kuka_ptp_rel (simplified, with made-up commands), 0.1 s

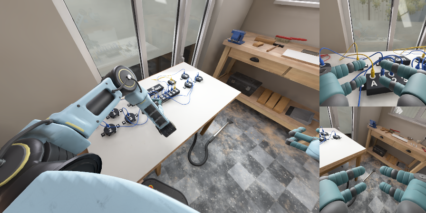R joints -10 19 32 135 39 -64 65, 491 -396 233, 93 0 -36, 11 -96 27, 25, tips 19 -21 109, 19 21 109, -19 21 109, -19 -21 109. L joints 91 11 -144 96 -141 115 65, 510 262 106, 62 79 -5, 79 -62 0, 25, tips 19 21 109, 19 -21 109, -19 -21 109, -19 21 109. Torso joints 694. Base. Head 22 50. Camera 122 24 591, 59 25 -76, 38 -92 0

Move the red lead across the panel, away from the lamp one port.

R: PTP_REL {A1 0.01, A2 0.02, A3 0.04, A4 -0.04, A5 0.05, A6 0.00, A7 -0.02}
L: PTP_REL {A1 0.03, A2 -0.05, A3 -0.01, A4 0.00, A5 0.05, A6 0.01, A7 0.00}
L: GRIP(25.9)
